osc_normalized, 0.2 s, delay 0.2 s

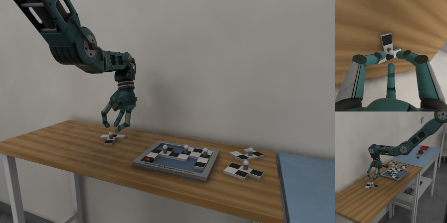R 551 -89 67, 16 39 -91, 57 71 41, 29, tips 0 -23 152, 20 12 152, -19 11 152. Camera -274 -293 328, 97 0 -24, 0 -100 1

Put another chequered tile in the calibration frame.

[0.018, 0.037, -0.077, 0.000, 0.000, 0.000, 0.61, 0.000, 0.000, 0.000, 0.000, 0.000, 0.000, 0.000, 0.000, 0.000]
